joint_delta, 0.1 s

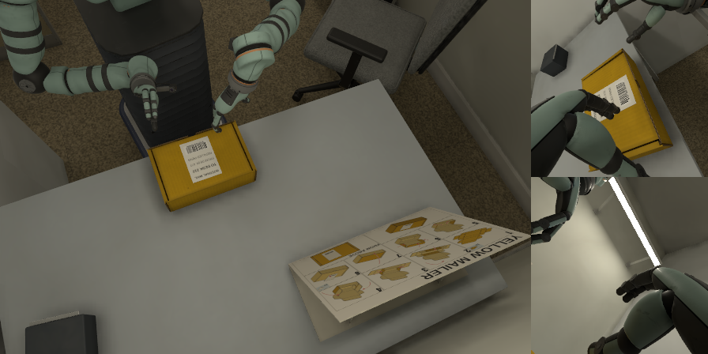R joints 13 26 -55 117 -68 -91 108, 428 -136 949, 93 -32 -19, 22 5 97, 66, tips 13 0 105, 18 79 106, 3 78 106. L joints 64 26 -36 89 104 -114 16, 501 38 947, -4 23 -97, -18 95 24, 81, tips 12 10 103, 18 -88 105, 4 -90 105. Torso joints 246. Base. Camera 941 -193 1760, -29 24 -93, 52 85 6

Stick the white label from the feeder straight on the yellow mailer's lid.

R475578530562523520513515t500490499i500508499m500510500 L496555525515557472490500t500499501i500500500m499501501 B500500500
